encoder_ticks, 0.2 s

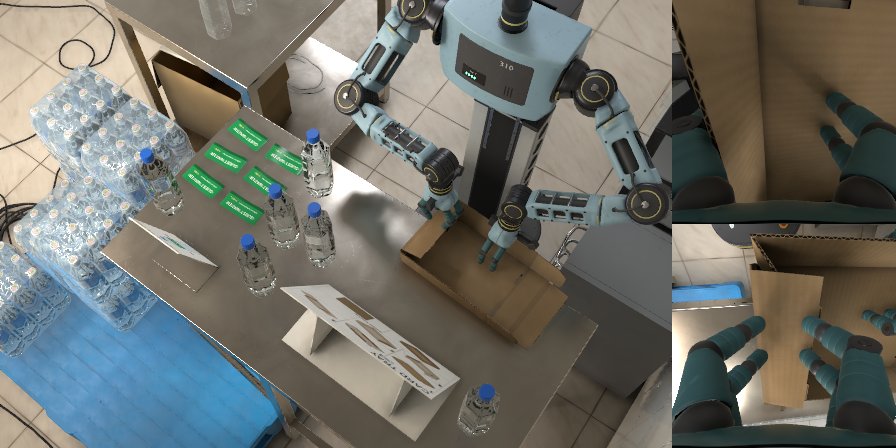R joints 50 16 -77 104 53 -94 -5, 356 36 90, 1 10 -99, 6 99 10, 32, tips 19 -24 131, 19 24 131, -19 24 131, -19 -25 131. L joints 61 61 -108 127 -141 64 78, 328 199 7, 18 -1 -98, 98 -6 18, 75, tips 19 46 131, 19 -46 131, -19 -46 131, -19 46 131. Torso joints 816. Base. Camera 1236 438 1840, -35 -31 -88, -59 81 -5
2621,2224,1176,3236,2655,984,1987,32,19,-24,131,19,24,131,-19,24,131,-19,-25,131,2741,2738,825,3491,444,2781,2933,75,19,46,131,19,-46,131,-19,-46,131,-19,46,131,816,0,0,2048

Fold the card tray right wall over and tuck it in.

2621,2222,1176,3228,2657,985,1983,32,19,-24,131,19,24,131,-19,25,131,-19,-25,131,2732,2727,822,3468,438,2768,2932,76,19,46,131,19,-46,132,-19,-46,131,-19,46,131,816,0,0,2048
